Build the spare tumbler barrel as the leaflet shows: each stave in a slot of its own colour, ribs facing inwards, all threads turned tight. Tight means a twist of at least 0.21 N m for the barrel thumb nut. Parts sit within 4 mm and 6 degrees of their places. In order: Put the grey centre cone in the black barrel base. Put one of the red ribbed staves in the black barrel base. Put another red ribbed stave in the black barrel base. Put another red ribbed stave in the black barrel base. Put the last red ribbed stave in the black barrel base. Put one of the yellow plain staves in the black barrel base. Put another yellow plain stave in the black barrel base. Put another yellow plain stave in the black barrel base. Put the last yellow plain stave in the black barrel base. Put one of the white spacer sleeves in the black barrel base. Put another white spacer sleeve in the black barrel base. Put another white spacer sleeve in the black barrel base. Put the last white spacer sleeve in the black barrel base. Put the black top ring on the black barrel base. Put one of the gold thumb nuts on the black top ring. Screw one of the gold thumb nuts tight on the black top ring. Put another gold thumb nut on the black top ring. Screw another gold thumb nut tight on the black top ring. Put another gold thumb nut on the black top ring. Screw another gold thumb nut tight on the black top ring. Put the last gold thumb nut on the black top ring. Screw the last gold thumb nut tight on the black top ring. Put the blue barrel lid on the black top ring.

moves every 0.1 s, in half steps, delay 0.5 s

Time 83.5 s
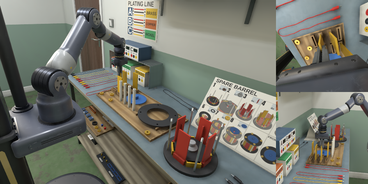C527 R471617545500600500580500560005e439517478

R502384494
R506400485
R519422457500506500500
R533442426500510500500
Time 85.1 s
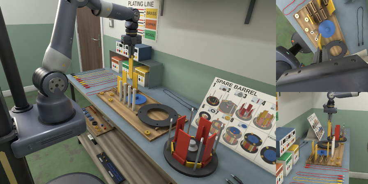C527 R494572498500600500592500539005e435492441

R559492380498518499500
R557492379498516499500
R557494379498516499500
R559494380498518499500
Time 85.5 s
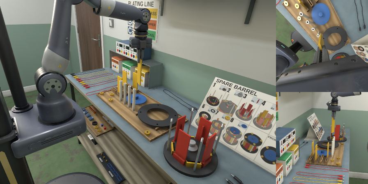C527 R506570471499600500596501527005e436489431

R559494380498518499500
R558494381500518500500
R558496381500518500500
R556498383497516500500
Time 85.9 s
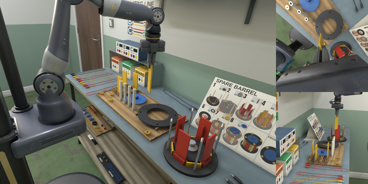C527 R518569445499600500599501514005e440490424

R550500396498514499500
R540504416498512499500
R528504437498510499500
R519504460498506499500
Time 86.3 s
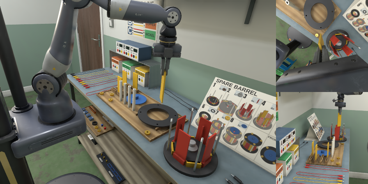C527 R531568419499600500600501501005e448493417

R510500480
hold
R497498500
hold
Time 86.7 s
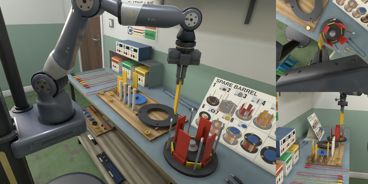C527 R542568397499600500599501490005e459499408

hold
hold
R498500503
R497500505
